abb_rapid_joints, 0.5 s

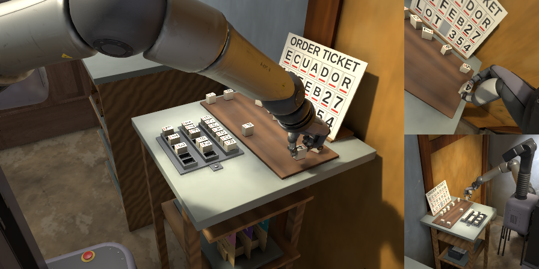R joints 123 47 24 88 -70 -15 27, 586 -258 853, 0 17 -98, 100 4 1, 10, tips 13 24 104, 13 56 105, 6 37 58, -8 34 52. Torso joints 730. Base. Camera 210 -701 1261, 28 78 -55, 93 -36 -2
MoveAbsJ [122.6,47.4,24.2,88.4,-70.4,-15.2,27.3], vmax, fine, tool0;
g_MoveTo 10.3;
Set_thumb [12.8,23.8,104.5];
Set_index [13.0,56.5,104.9];
Set_middle [5.5,37.0,58.1];
Set_ring [-8.1,33.7,52.2];
Set_torso [730.5];
Set_base [0.0,0.0,0.0];

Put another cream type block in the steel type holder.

MoveAbsJ [109.5,61.3,52.7,84.9,-47.7,-42.2,-35.6], vmax, fine, tool0;
g_MoveTo 0.0;
Set_thumb [13.4,30.0,103.3];
Set_index [13.6,50.7,103.7];
Set_middle [5.5,36.9,55.8];
Set_ring [-8.1,34.8,49.8];
Set_base [-0.1,0.1,0.0];
